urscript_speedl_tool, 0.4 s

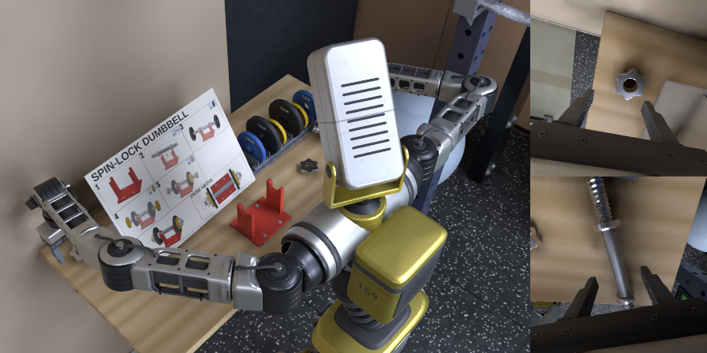R 278 1153 1223, 0 100 0, 44 -1 90, 66. L -470 1165 800, 0 100 -1, 66 0 76, 74. Base. Camera 1228, 0 75 67, 100 0 0

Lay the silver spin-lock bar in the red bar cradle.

speedl(in_tool([0.000, 0.000, 0.000, 0.00, 0.00, 0.00]), a=5) # right
rq_move(101) # right
speedl(in_tool([0.012, 0.030, 0.011, -0.01, 0.00, -0.13]), a=5) # left
rq_move(83) # left
set_base([0.000, 0.000, 0.000])
